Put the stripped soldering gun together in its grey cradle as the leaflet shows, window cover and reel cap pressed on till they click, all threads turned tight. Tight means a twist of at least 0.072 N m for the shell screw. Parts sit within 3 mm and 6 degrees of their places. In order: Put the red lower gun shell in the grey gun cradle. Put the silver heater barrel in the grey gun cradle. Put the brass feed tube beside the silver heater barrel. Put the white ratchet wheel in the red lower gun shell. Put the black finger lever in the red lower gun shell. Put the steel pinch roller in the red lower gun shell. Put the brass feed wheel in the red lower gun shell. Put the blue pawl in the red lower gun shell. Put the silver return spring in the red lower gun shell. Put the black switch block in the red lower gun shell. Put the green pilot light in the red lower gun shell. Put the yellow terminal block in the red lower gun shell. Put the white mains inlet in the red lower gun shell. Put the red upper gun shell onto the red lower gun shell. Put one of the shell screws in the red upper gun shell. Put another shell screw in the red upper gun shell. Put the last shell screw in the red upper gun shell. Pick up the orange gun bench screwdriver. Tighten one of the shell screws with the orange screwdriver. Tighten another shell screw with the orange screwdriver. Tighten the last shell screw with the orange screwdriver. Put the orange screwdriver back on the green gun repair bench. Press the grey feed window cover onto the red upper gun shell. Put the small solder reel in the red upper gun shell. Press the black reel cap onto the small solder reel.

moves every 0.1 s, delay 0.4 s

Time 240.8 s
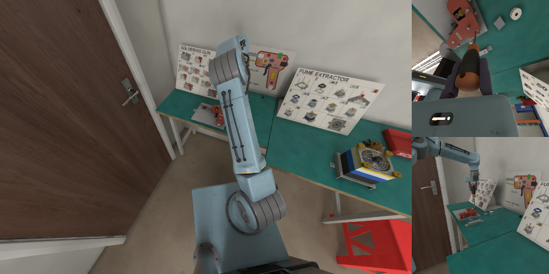C555 R535619423499600500550501587033e518555346 E491555

R488498501501447500500
R489498500501448500500
R490499499500448501500
R491499498500448500500
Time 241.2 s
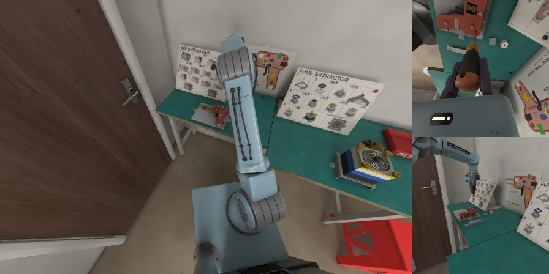C555 R531619425498600500475500597033e523553346 E491555

R492499497501448500500
R493498496501447500500
R495498497501447501500
R496499497500447501500
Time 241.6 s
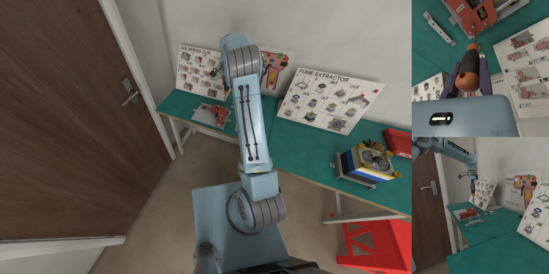C555 R526618425499600500414499551033e527552346 E491555

R497499497501447500500
R497499498501448500500
R498498499501447500500
R500499500501447500500
